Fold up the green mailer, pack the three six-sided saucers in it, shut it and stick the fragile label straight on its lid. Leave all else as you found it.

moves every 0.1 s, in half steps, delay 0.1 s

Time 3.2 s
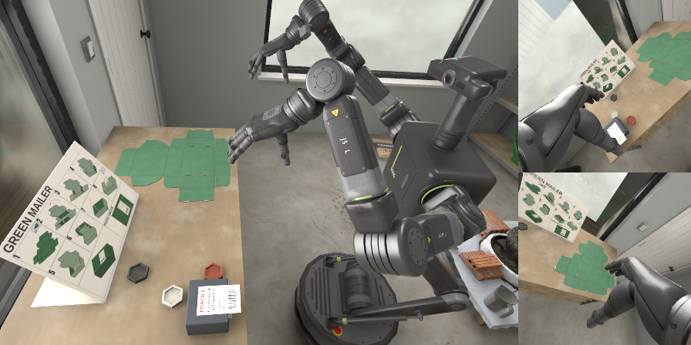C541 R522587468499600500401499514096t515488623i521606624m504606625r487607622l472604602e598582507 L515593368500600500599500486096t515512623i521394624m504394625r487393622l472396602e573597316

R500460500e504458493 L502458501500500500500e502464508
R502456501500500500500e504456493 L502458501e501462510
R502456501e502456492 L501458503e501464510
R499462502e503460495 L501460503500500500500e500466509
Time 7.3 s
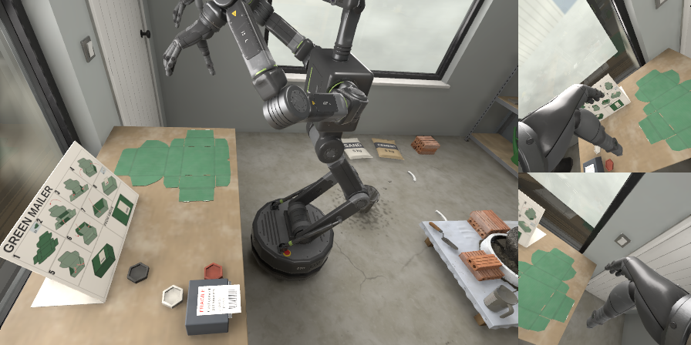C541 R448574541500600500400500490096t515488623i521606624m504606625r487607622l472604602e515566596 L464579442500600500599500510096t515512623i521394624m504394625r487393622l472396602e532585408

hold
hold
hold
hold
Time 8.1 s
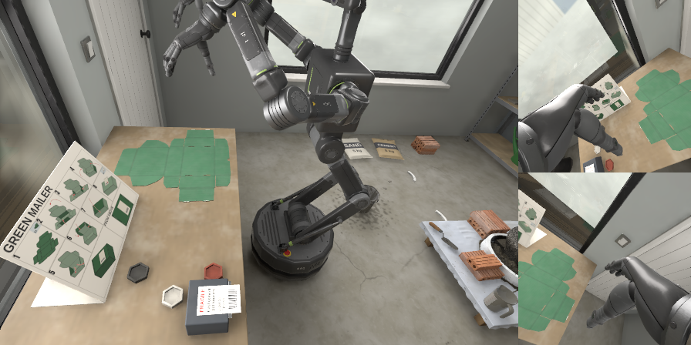C541 R448573541500600500400500490096t515488623i521606624m504606625r487607622l472604602e515566596 L465579442500600500599500510096t515512623i521394624m504394625r487393622l472396602e532585409

R502502492494502499500
R502506485488502498500
R504508477482504495500
R504510472478504494500
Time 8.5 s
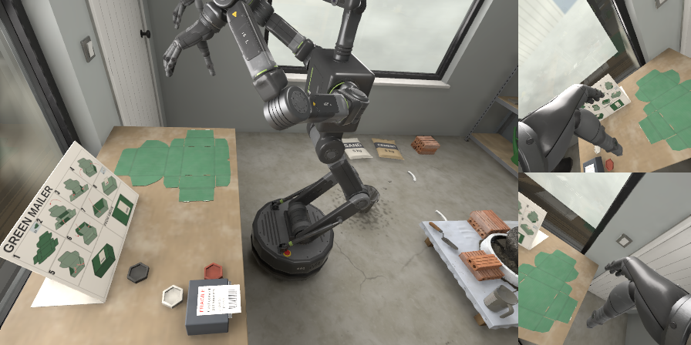C541 R448575538502600494400501491096t515488623i521606624m504606625r487607622l472604602e514567596 L465579442500600500599500510096t515512623i521394624m504394625r487393622l472396602e532585409

R506510464473506491500e495512502
R506512460467508489500e495512502
R508510454464510487500e491516500
R511510449460510482500e490524501
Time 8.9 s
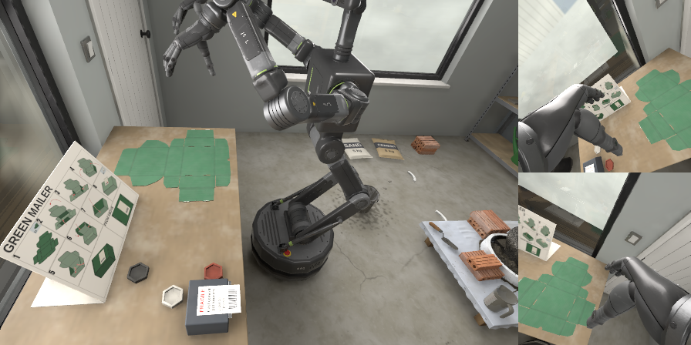C541 R449577530507597476400506495096t515488623i521606624m504606625r487607622l472604602e513569596 L465579442500600500599500510096t515512623i521394624m504394625r487393622l472396602e532585409

R514508443454512476500e488526500
R515506444451514472500e489528503
R516500443447516468500e487530502
R519496442445518462500e489532503
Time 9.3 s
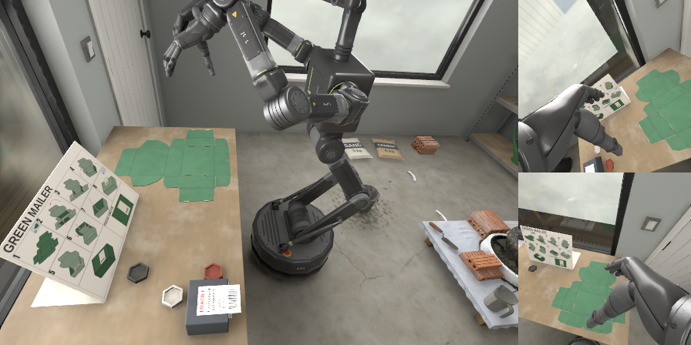C541 R452578516520579442403524500096t515488623i521606624m504606625r487607622l472604602e510576597 L465579442500600500599500510096t515512623i521394624m504394625r487393622l472396602e532585409

R520492445444520457500e487536502
R519486446442522449500e489538503
R518480453439522441500e489540503
R515474458439522433500e491542504
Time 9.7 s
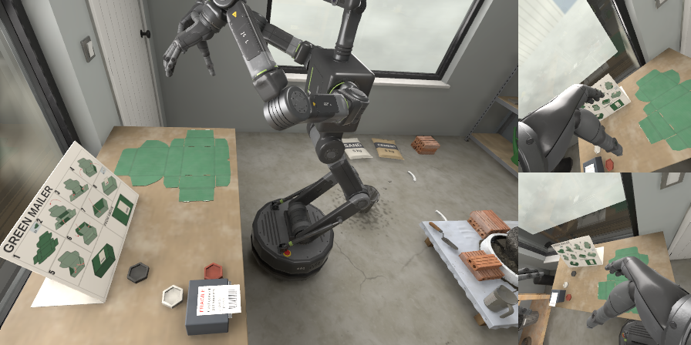C541 R456575502529539413417555497096t515488623i521606624m504606625r487607622l472604602e508583597 L465579442500600500599500510096t515512623i521394624m504394625r487393622l472396602e532585409

R512470466438522426500
R508468474441520418500
R503468483439518408500
R500468488438514398500e497542510
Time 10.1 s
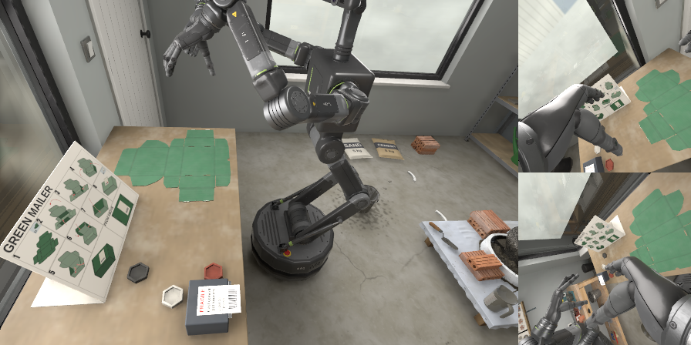C541 R457568495523490403449584480096t515488623i521606624m504606625r487607622l472604602e507590598 L465579442500600500599500510096t515512623i521394624m504394625r487393622l472396602e532585409

R496474495441510393500e499534511
R493484501447504394500e502532513
R489498503457500402500e501522510
R482508504463500408500e503508511
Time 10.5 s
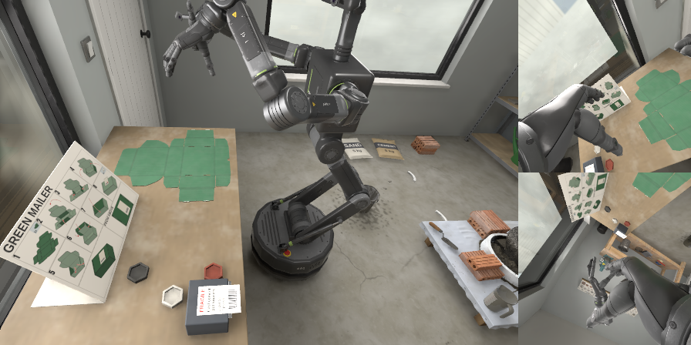C541 R454561494488445417513582444096t515488623i521606624m504606625r487607622l472604602e507598600 L465579442500600500599500510096t515512623i521394624m504394625r487393622l472396602e532585409

R475522504467502408500e503508511
R467532509468504406500e506508515
R461546512471506405500e507510516
R457560515472508404500e507508516
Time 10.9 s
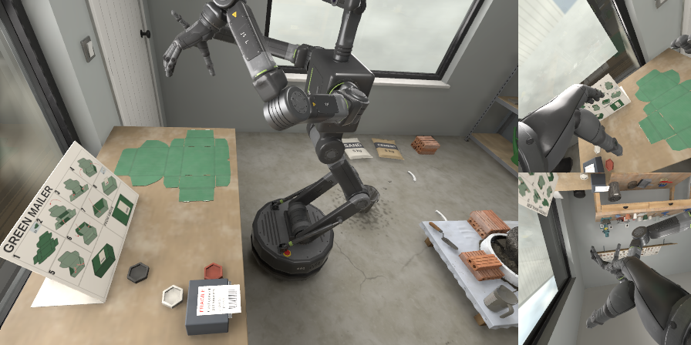C541 R447566496448448432556539427096t515488623i521606624m504606625r487607622l472604602e508600603 L465579442500600500599500510096t515512623i521394624m504394625r487393622l472396602e532585409

R457574519474508403500e507508516
R458588522476512399500e507506516
R461598524476514399500e505506512
R463616529478520396500e505510512
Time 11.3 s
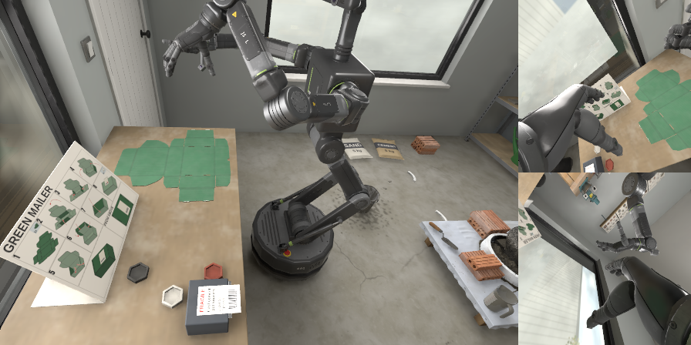C541 R435585500417493445554474420096t515488623i521606624m504606625r487607622l472604602e510602607 L465579442500600500599500510096t515512623i521394624m504394625r487393622l472396602e532585409

R460634539480530390500
R465630547485538397500
R470618550489542413500
R476600551495544428500
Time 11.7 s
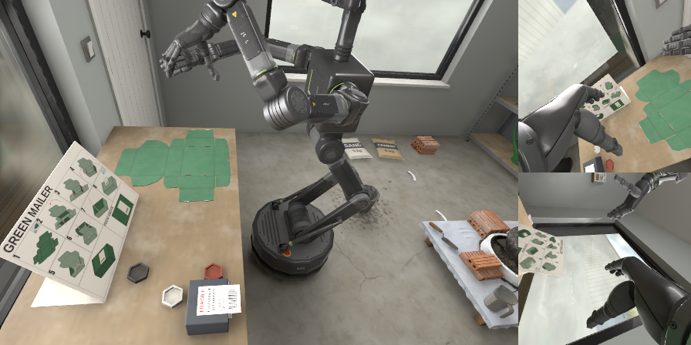C541 R427615509422550462500440420096t515488623i521606624m504606625r487607622l472604602e511606609 L465579442500600500599500510096t515512623i521394624m504394625r487393622l472396602e532585409

R482588552496544438500
R490576554496544445500
R497574554498542451500
R504570553499542453500e502528497
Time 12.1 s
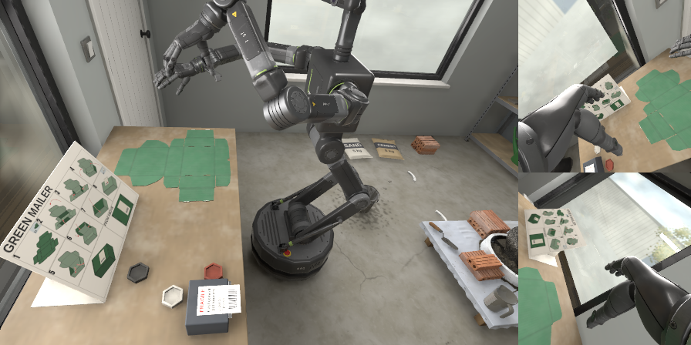C541 R424635521443580481450448431096t515488623i521606624m504606625r487607622l472604602e511612610 L465579442500600500599500510096t515512623i521394624m504394625r487393622l472396602e532585409

R512566553498540455500e502530497
R516560548498538460500e502526497
R519556548500536463500e502522497
R522548542501534466500e502518497
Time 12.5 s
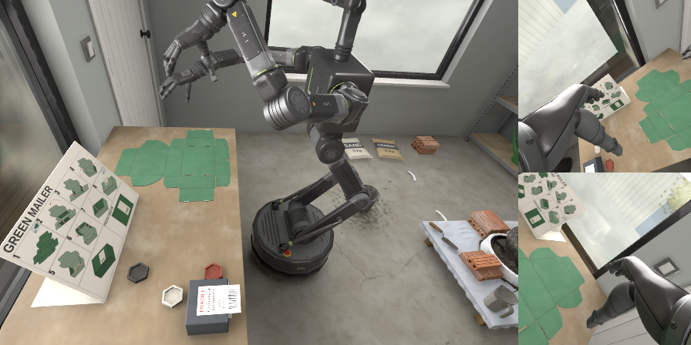C541 R427650532468594493419468451096t515488623i521606624m504606625r487607622l472604602e512617610 L465579442500600500599500510096t515512623i521394624m504394625r487393622l472396602e532585409

R524544539502532469500e502518497
R526538535502530471500e502516497
R525532533502526476500e503514499
R523526529502522480500e501512498
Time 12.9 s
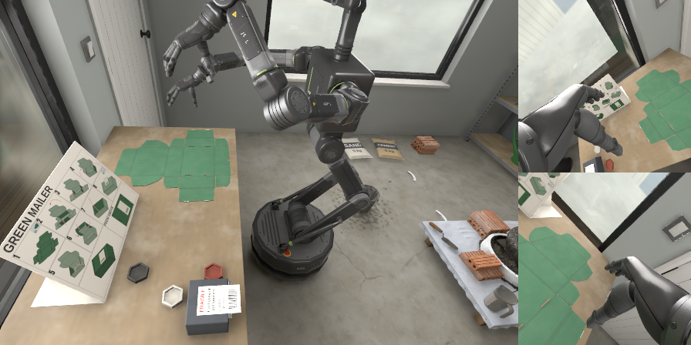C541 R432659540486599498406486468096t515488623i521606624m504606625r487607622l472604602e512620609 L465579442500600500599500510096t515512623i521394624m504394625r487393622l472396602e532585408

R520522525501518482500e501512498
R519516520502516485500e498508495
R516512516502514488500e500506496
R513510510502510492500
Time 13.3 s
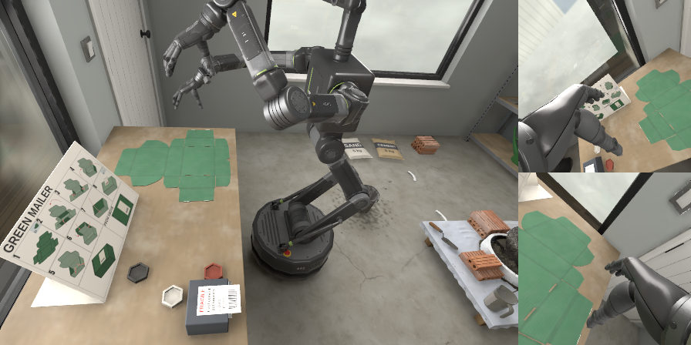C541 R437664545499600500402499482096t515488623i521606624m504606625r487607622l472604602e513623610 L465579442500600500599500510096t515512623i521394624m504394625r487393622l472396602e532585409

R508504507500506496500
hold
R502498504
hold
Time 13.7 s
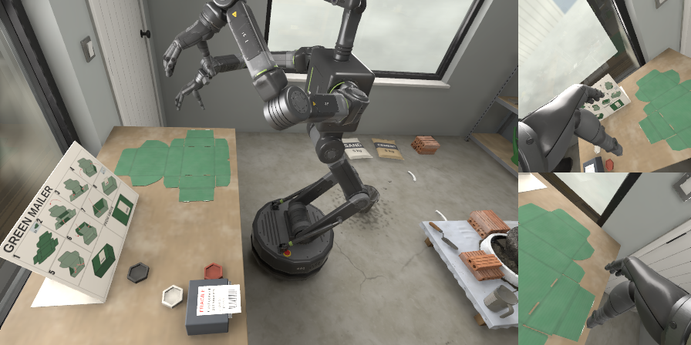C541 R438666546503600500401503488096t515488623i521606624m504606625r487607622l472604602e513623610 L465579442500600500599500510096t515512623i521394624m504394625r487393622l472396602e532585408

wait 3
R503496499
hold
R504494500
hold
hold
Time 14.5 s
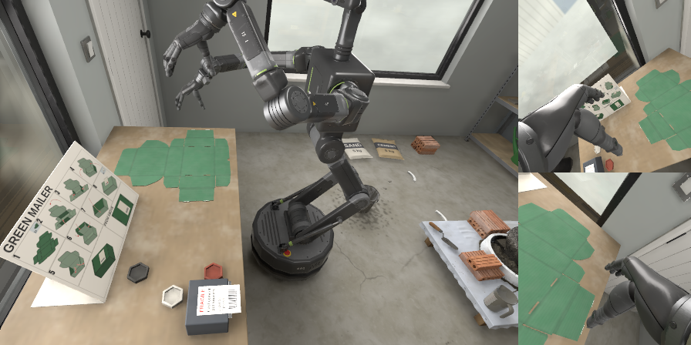C541 R439665547503600500401503487096t515488623i521606624m504606625r487607622l472604602e513623610 L465579442500600500599500510096t515512623i521394624m504394625r487393622l472396602e532585408

hold
R500510500 L496542502e510516483
R500520500 L490586506e514538471
R503526499 L486608504501500498500
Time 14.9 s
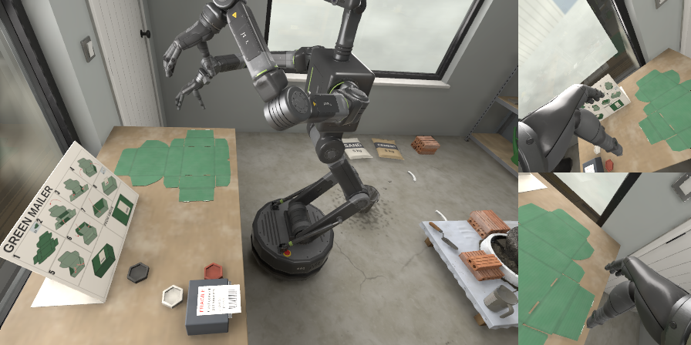C541 R439667547503600500401503487096t515488623i521606624m504606625r487607622l472604602e513624610 L464585442500600500599500510096t515512623i521394624m504394625r487393622l472396602e534589405

R503524499 L486606504
R502526501 L488606505501498498500
R502524501 L490604506
R502524501 L490606506
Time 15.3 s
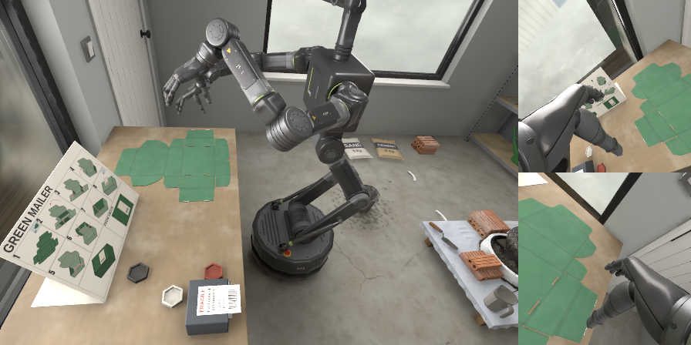C541 R438673547503600500401503487096t515488623i521606624m504606625r487607622l472604602e514627609 L461608443501600500599499511096t515512623i521394624m504394625r487393622l472396602e536602401

R502524501502500501500 L488604505
R502524501 L486604504
R502524501 L487604507501498498500
R502524501 L488606505
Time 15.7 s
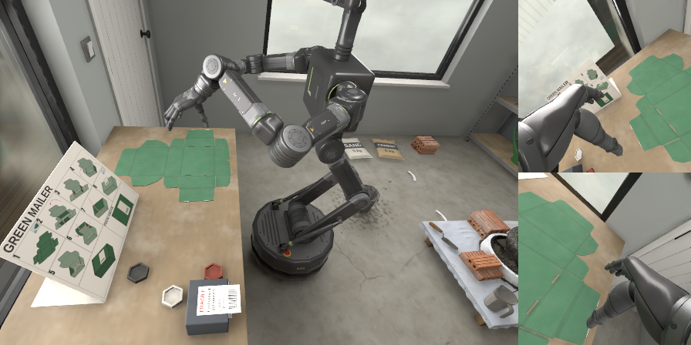C541 R438678547503600501401503487096t515488623i521606624m504606625r487607622l472604602e515629609 L457630444502600500599498511096t515512623i521394624m504394625r487393622l472396602e538613400

R502524501 L487606507
R502524501 L488606505
R503524499 L488606505
R503524499 L488606505500498500500
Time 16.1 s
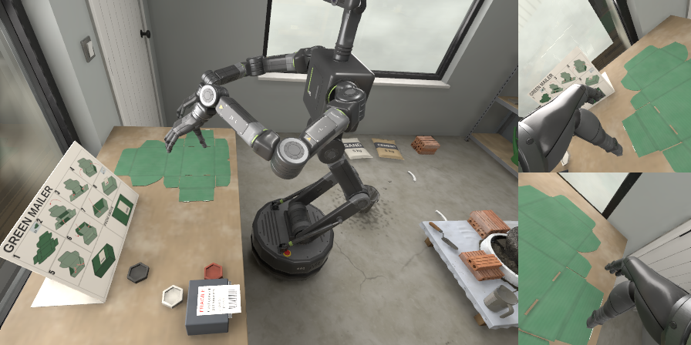C541 R438683547503600501401503487096t515488623i521606624m504606625r487607622l472604602e515631608 L455650445503600501599497512096t515512623i521394624m504394625r487393622l472396602e539621400

R502524501 L487606507e501540514
R502524501 L490606506e501538514
R502524501 L494606503500500500500e503540515
R503524502 L497604501
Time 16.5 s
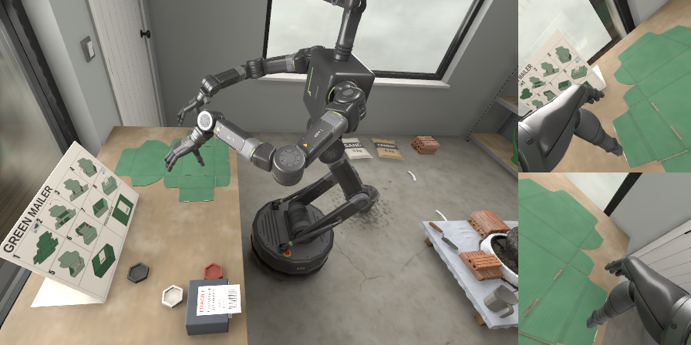C541 R438689547503600501401503487096t515488623i521606624m504606625r487607622l472604602e516634607 L452676446503600501599497513096t515512623i521394624m504394625r487393622l472396602e540632404

R502522501500500500500 L500600500
L502562501
R502502501
hold
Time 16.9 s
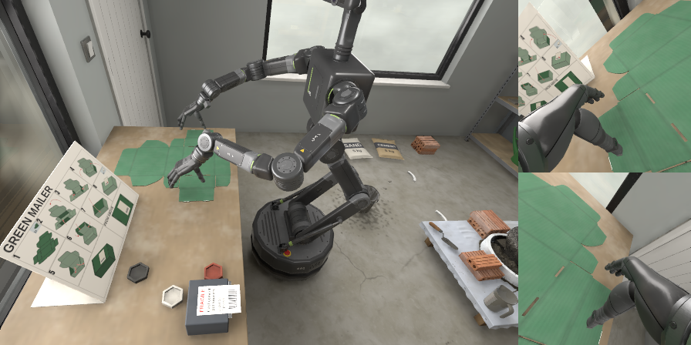C541 R438693547503600501401504487096t515488623i521606624m504606625r487607622l472604602e516636607 L452693446504600501599496512096t515512623i521394624m504394625r487393622l472396602e541638406

hold
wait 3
L503496499
hold
hold
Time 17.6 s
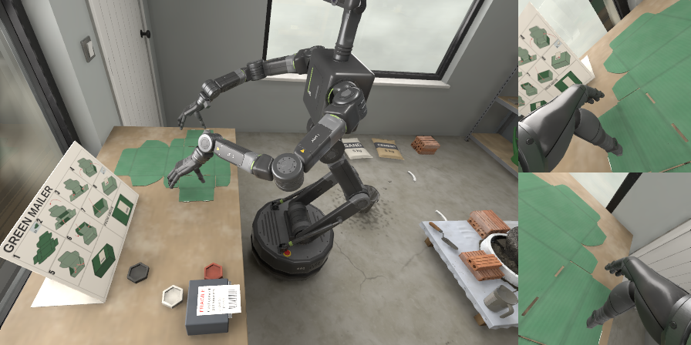C541 R438693547503600501401503487096t515488623i521606624m504606625r487607622l472604602e516636607 L452693446503600501599497513096t515512623i521394624m504394625r487393622l472396602e541638406

L502496501
hold
R506516501 L505514503
R510548503 L510546503
R512562502e506522494 L512562502
R506548501 L508550502
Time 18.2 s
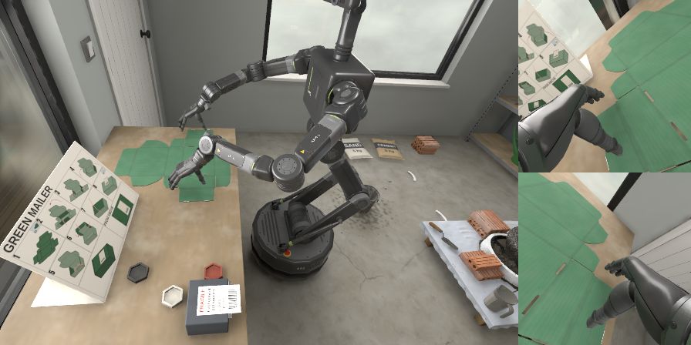C541 R440700547504600501401504487096t515488623i521606624m504606625r487607622l472604602e517639606 L453699446504600501599496513096t515512623i521394624m504394625r487393622l472396602e542641407

R511526501 L512530502
R526510503 L525510505
R545508505 L541502505e520498481
R560506508 L554502505e526494474
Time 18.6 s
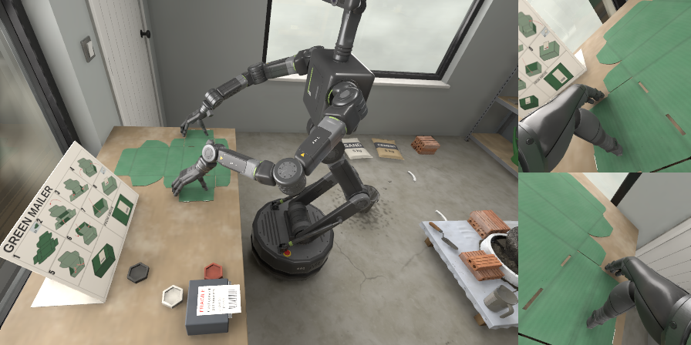C541 R443704547502600501401502487096t515488623i521606624m504611624r487607622l472604602e520640609 L456704447503600501599497513096t515512623i521394624m504391625r487393622l472396602e545643405

R569504509500502496500m500494502 L562502505499502497500m500503501e532498472
R571504508 L563502506m500503501e535502474
R571504508500502496500m500493502 L563502506m500504501e534500476
R571506508500502496500m500492502 L563502506501502498500
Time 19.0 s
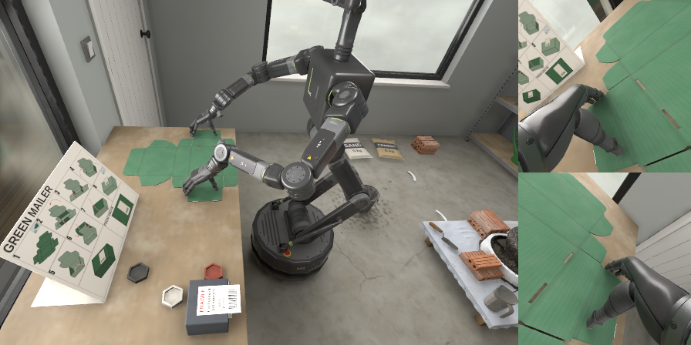C541 R456704549502600501401502488096t515488623i521607624m504610625r487607622l472604602e525641616 L468704448502600500599498512096t515512623i521393624m504392625r487393622l472396602e552643400

R573506509i500498501 L563502506m500504501
R573506509500502496500m501492501 L563502506499502497500i500501501
R573506509m501491501 L565502507500502496500m500504501
R571506508500502496500 L563502506m500504501
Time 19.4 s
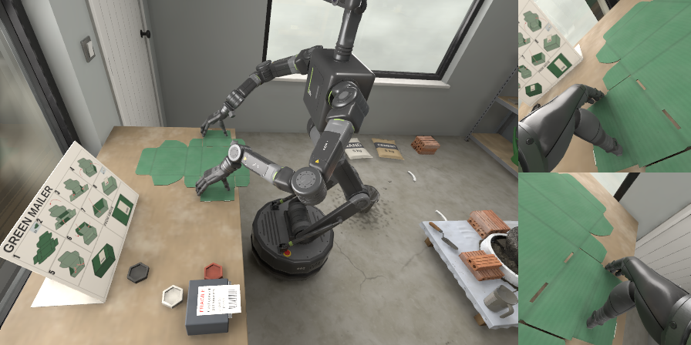C541 R469704550501600500401501490096t515488623i521606624m504608625r487607622l472604602e532642622 L480704449502600500599498510096t515512623i521394624m504393625r487393622l472396602e560642395

R562506508 L554502505
R543506506503502495500e509496512 L539504504499502497500
R526506503 L523504504m500504500
hold
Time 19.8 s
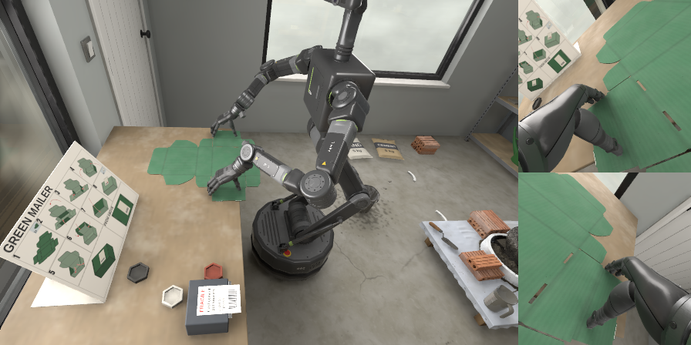C541 R480704551501600501400501491096t515488623i521606624m505606625r487607622l472604602e534642625 L489704450502600500600498509096t515512623i521396625m504394626r487393622l472396602e564642393

Rm499495502 Li500498499
hold
hold
R498482503499498497500 L503474511499506502500t500495501i500505500m500502500r500506500l500504502
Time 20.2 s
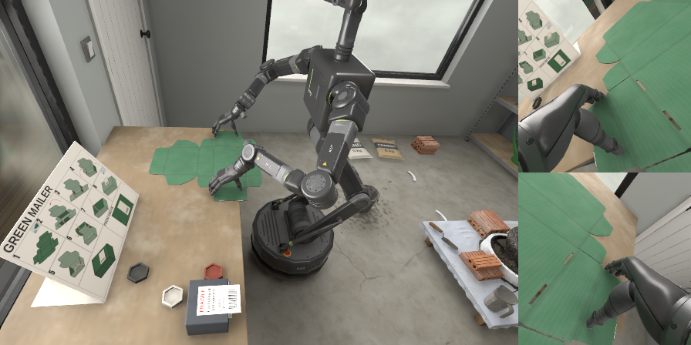C541 R480704551502600501400502491096t515488623i521605624m504606626r487607622l472604602e535642625 L490704450502600500600498509096t515512623i521396625m504394625r487393622l472396602e564642393

R488460505499494497500 L506450522497512510500t500489501i500511500m500501500r500511500l500508504
R477458508497488501500i500501500m500499500 L508452534495518518500t500488501i500511500r500512500l500508504e498488495
R474472509495482504500m500504499 L513476542493524521500t500487500i500511500r500512500
R474488513493478508500m500505499 L516490546492528523500t500488500i500513500r500512500l501506503
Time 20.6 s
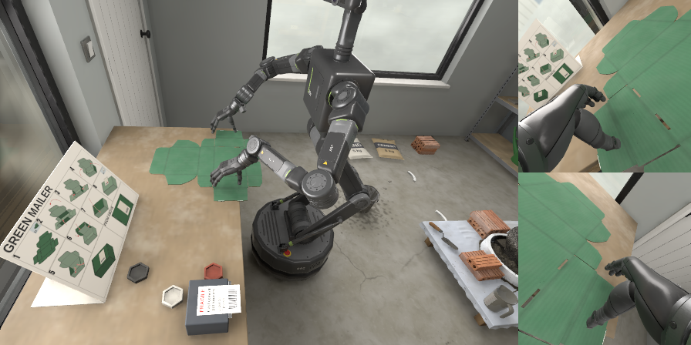C541 R477698552501600500401501484096t515488623i521605624m504601627r487607622l472604602e534639627 L491697455493600498600507499084t515501624i521407625m504396625r488405622l472403606e564640392

R474492510493478508500m500504499 L518494545492528523500t500488500i500511500r500512500l501510503
R474496510495480509500 L518496545493526524500t500490500i500505500m500506500r500501500l500505502
R474498510495478509500 L518498545493526524500t500498500i500501500m500503500r500501500l500504501
R475500511496478507500 L517498544493526524500t500498500i500501500m500507500r500503500l500505500
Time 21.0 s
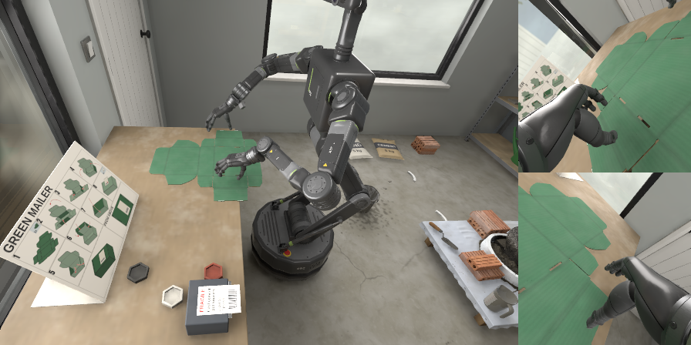C541 R471697554496600496405495469096t515488623i521604625m504606626r487607622l472604602e536635630 L494696465476597495595523479064t515487624i521418625m504399625r488415622l472411609e566643392

R474498513493478508500 L517498544493528524500m500510500l500505500
R475498511493480508500 L517498544493528524500m500513500l500504500
R474498510495480509500 L517498544491528525500m500512500
R474498509495478509500 L519498543491526525500i500501500
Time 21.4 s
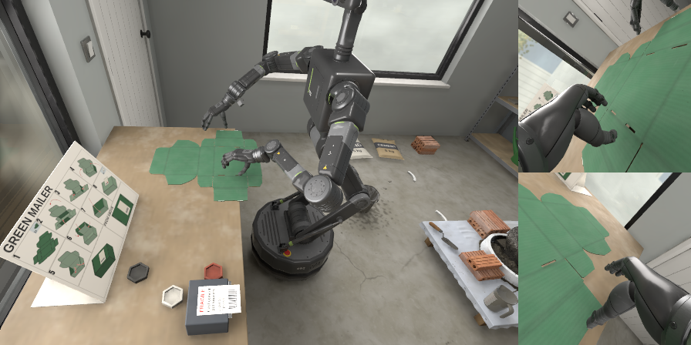C541 R465697556492599491411489455096t515488623i521604625m504606625r487607622l472604602e537633632 L496695474458591496583537459057t515487624i521419625m504410625r488419622l473417609e569647394

R474498510493478508500 L519498543490526522500t501485498i500508499m500501500e502514508
R473496512494478506500 L519500543488526521500t499500500i501500500m500502500e497512510
R474496510496478507500 L519502543484526521500t499500500i501500500m500501500
R474498510495478509500 L522504542482524520500t499508501i500496501m500505501
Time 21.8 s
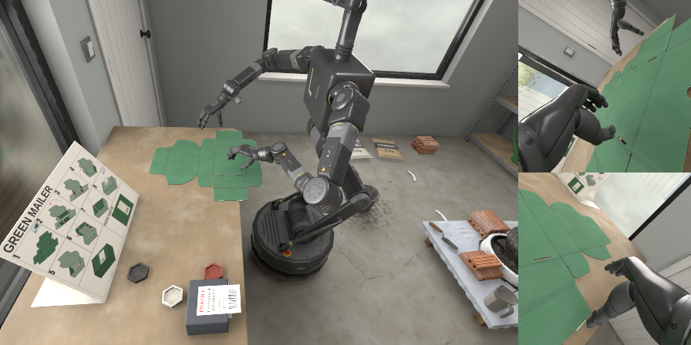C541 R459697558489598485421482442096t515488623i521604625m504606625r487607622l472604602e536629633 L500695483443582498567545441047t515481624i521423625m504415625r488419622l473417609e569650396

R475500511495480509500 L523504541480522519500m500504500
R473498512495480509500 L521504540476522518500
R474496510496480507500 L522506538477520517500
R474496509494480506500 L522504538477520517500
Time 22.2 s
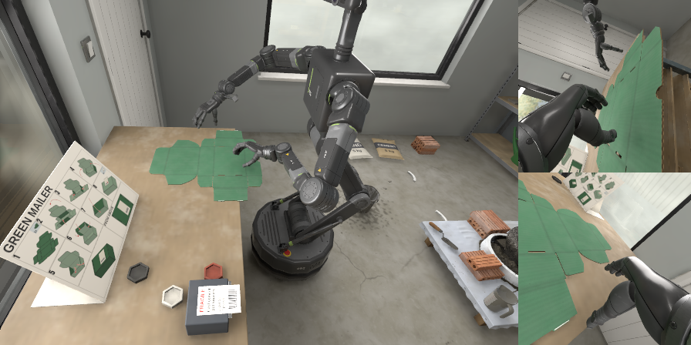C541 R454697560485597480432475431096t515488623i521604625m504606625r487607622l472604602e532625632 L504695492432573496550542424052t515486625i521420626m504419625r488419622l473417609e568654399

R476498510493478508500 L525504542477520517500
R474498509495478509500 L525504542474522517500e478512522
R474498510495478509500 L524506539474522517500e476510523
R474498510495478509500 L522506538476520518500
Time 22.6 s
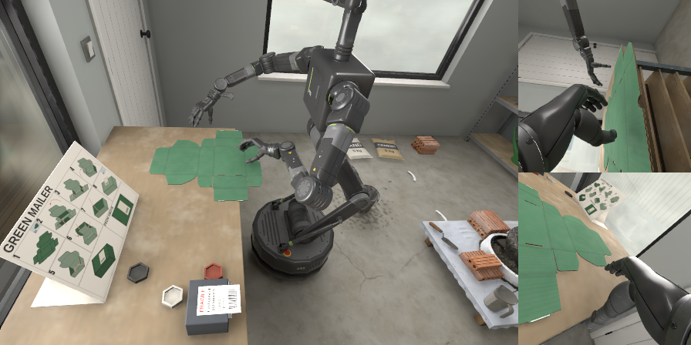C541 R447696563484595473446468422096t515488623i521604625m504606625r487607622l472604602e532635627 L509696502421562495530531410052t515487625i521420626m504419625r488419622l473417609e563658405

R476500510495480509500 L522508538477520517500
R484498505497486505500 L524506539475522516500
L524504539475522516500
L524504539475520516500
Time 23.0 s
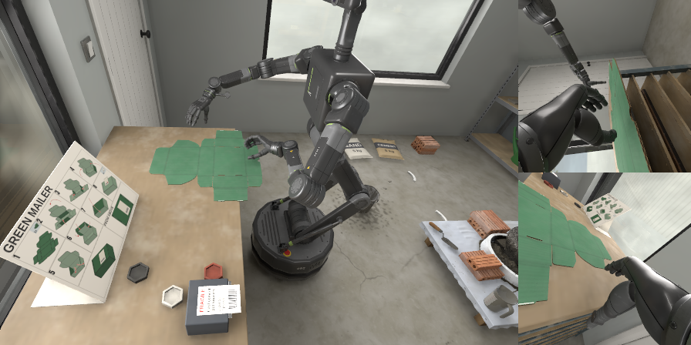C541 R443697564483594469455465418096t515488623i521604625m504606625r487607622l472604602e530638623 L513698509415552497515518403052t515487625i521420626m504419625r488419622l473417609e561660409

L523506536477520517500
L515504522484512512500
L507500508
hold
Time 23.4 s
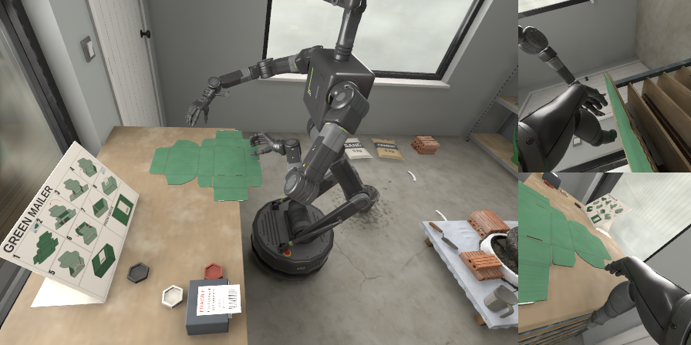C541 R444696564483594469455465418096t515488623i521604625m504606625r487607622l472604602e530638623 L516698516410543499503505400052t515487625i521420626m504419625r488419622l473417609e557662414

hold
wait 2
L499500497
hold
R499498497
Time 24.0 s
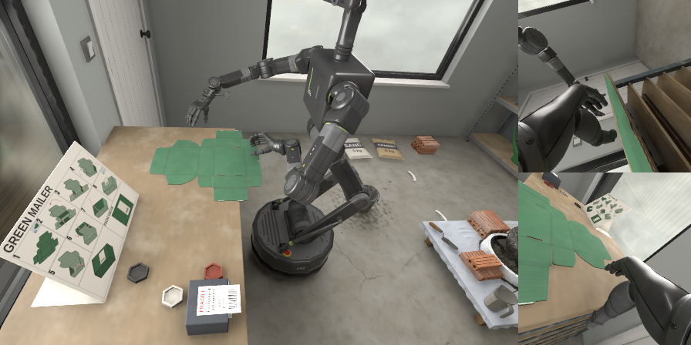C541 R443696564483594469455465418096t515488623i521604625m504606625r487607622l472604602e530638623 L516698515410543499503505400052t515487625i521420626m504419625r488419622l473417609e557663414

hold
hold
Rt512495498i501507497m500509499r499507498l498504498
Rt516485493i502507497m501516495r498515494l497505497
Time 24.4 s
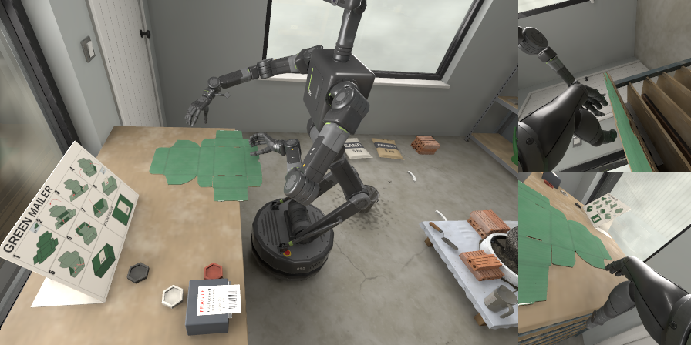C541 R443696564483594469455465418096t515488623i521605625m504606625r487607622l472604602e530638623 L516698515410543499503505400052t515487625i521420626m504419625r488419622l473417609e557663414

Rt514481490m501516495r497515493l495504497
Rt510485491i502507497m501516493r497515492l496504497
Rt510492494m500515492r498514491l497504497
Rt510497497i501507497m500515492r499514490
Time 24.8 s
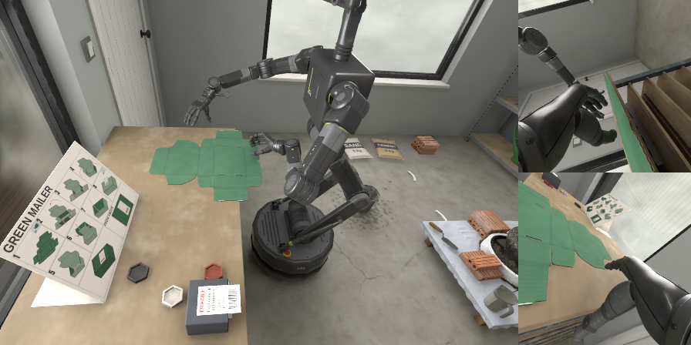C541 R443696564483594469455465418096t535468613i523610622m505630618r484628612l467608600e530638623 L516698515410543499503505400052t515487625i521420626m504419625r488419622l473417609e557663414

Rt511499497i501506497m500512493r499513489
Rt515499495i501506497m500508495r499511490l498504496
Rt516499494i501506497m500507496l498504496
Rt514500495i501506497m500505497r499504496
